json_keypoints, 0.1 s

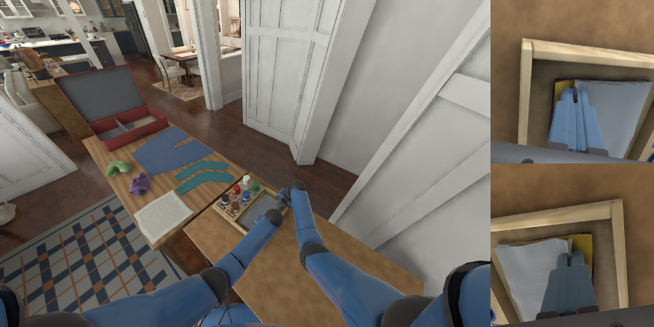R 620 -230 40, 21 22 -95, -64 -70 -30, 2. L 469 -95 39, 20 21 -96, 65 70 29, 2. Base. Camera 102 -20 877, 72 -2 -69, -4 -100 -1
{"right": {"points": [594.9, -256.2, 154.5, 626.8, -222.2, 43.4, 612.5, -237.9, 36.7]}, "left": {"points": [445.6, -120.0, 154.0, 476.6, -86.8, 42.4, 462.0, -102.4, 35.9]}, "base": [0.0, 0.0, 0.000]}

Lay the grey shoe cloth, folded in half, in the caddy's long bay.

{"right": {"points": [596.6, -255.2, 153.2, 628.2, -221.8, 41.9, 614.9, -236.3, 35.6]}, "left": {"points": [446.9, -119.3, 153.3, 477.3, -86.5, 41.5, 463.7, -101.1, 35.4]}, "base": [0.1, 0.0, 0.000]}
